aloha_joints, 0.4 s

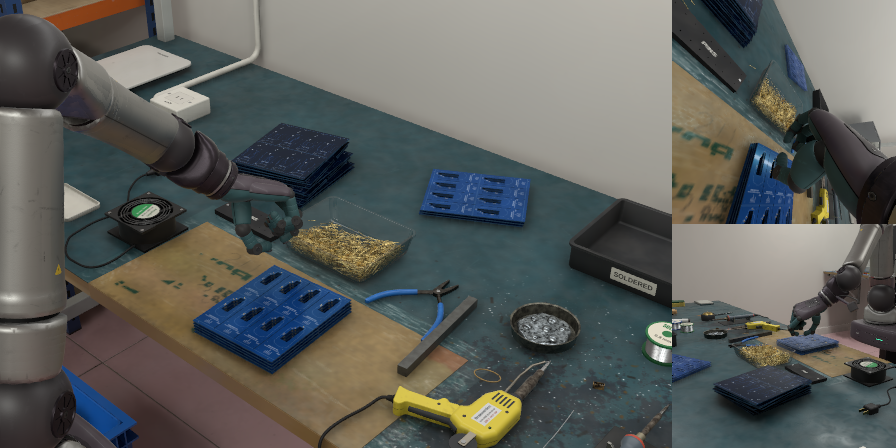R joints -28 21 -2 107 -62 46 71, 534 92 61, 0 -42 -91, 99 -15 6, 7, tips 17 31 107, 18 63 108, 7 44 74, -10 40 66, -22 39 60. Torso joints 475. Base. Camera -263 -746 821, 63 57 -53, 67 -74 -1
[-0.492, 0.371, -0.031, 1.869, -1.088, 0.796, 1.243, 0.07, 0.017, 0.031, 0.107, 0.018, 0.063, 0.108, 0.007, 0.044, 0.074, -0.010, 0.040, 0.066, -0.022, 0.039, 0.060, 0.475, 0.000, 0.000, 0.000]

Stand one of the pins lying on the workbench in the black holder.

[-0.528, 0.500, 0.017, 1.604, -0.966, 1.036, 1.385, 0.08, 0.017, 0.031, 0.107, 0.018, 0.063, 0.108, 0.007, 0.044, 0.074, -0.010, 0.040, 0.066, -0.021, 0.039, 0.059, 0.474, 0.000, 0.000, 0.000]
